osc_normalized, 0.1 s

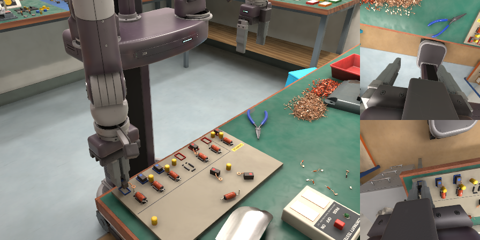R 352 -341 45, 1 0 -100, 0 100 0, 11. L 289 215 202, -1 0 -100, 0 -100 0, 94. Base. Camera 819 -596 526, -61 58 -54, 69 72 -1

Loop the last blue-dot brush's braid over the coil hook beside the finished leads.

[0.000, 0.001, -0.006, 0.000, 0.000, 0.000, 1.00, 0.000, 0.000, 0.000, 0.000, 0.000, 0.000, -1.00, 0.000, 0.000, 0.000]
